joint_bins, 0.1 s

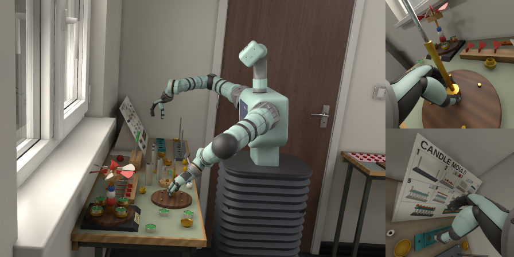R joints 71 87 -61 116 92 -105 127, 500 -381 223, 0 0 -100, 70 -71 0, 60, tips 13 3 105, 20 76 105, 5 76 105. L joints 61 65 -93 132 48 -108 -165, 413 237 34, 35 -25 -90, -58 -81 0, 21, tips 14 -21 105, 20 -55 105, 5 -55 105. Torso joints 240. Base. Camera 490 1793 689, -9 -97 -23, -99 7 9

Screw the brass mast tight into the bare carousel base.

128 128 128 128 128 128 128 191 128 128 128 128 128 128 128 128 128 128 129 128 128 127 129 126 19 127 128 128 128 128 128 128 128 128 128 128 128 128
